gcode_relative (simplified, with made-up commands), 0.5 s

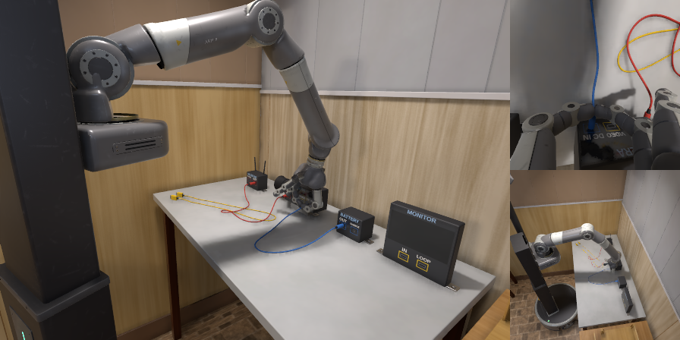R 616 -231 54, 5 24 -97, 27 93 24, 0, tips 0 -13 159, 30 109 170, 0 7 161, -30 97 175. Base. Camera -276 -614 462, 80 53 -27, 56 -83 2

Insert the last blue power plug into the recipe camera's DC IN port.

G91 G1 X9.1 Y-3.4 Z2.0 A0.0 B-0.6 C0.5 S0.0
M100 (thumb) 0.0 2.1 -0.9
M100 (index) 0.0 -1.4 1.3
M100 (middle) 0.0 -1.2 -0.8
M100 (base) -0.3 0.0 0.0
